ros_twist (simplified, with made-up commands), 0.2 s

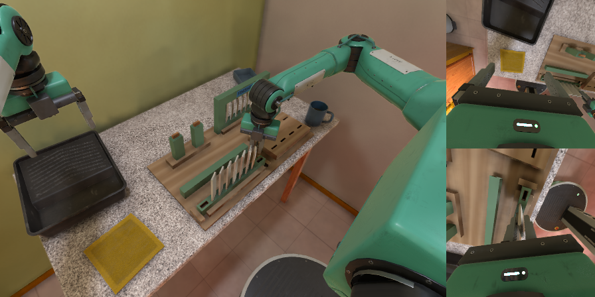R 473 -123 139, 0 -1 -100, -91 -43 0, 16. L 681 319 352, 0 0 -100, 0 -100 0, 110. Camera 201 340 701, 45 -50 -74, -72 -70 3

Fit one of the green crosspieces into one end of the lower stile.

right_twist: {linear: {x: -0.003, y: 0.000, z: 0.007}, angular: {x: 0.00, y: 0.00, z: 0.00}}
right_gripper: {position: 0.016}
left_twist: {linear: {x: 0.000, y: 0.000, z: 0.000}, angular: {x: 0.00, y: 0.00, z: 0.00}}
left_gripper: {position: 0.110}
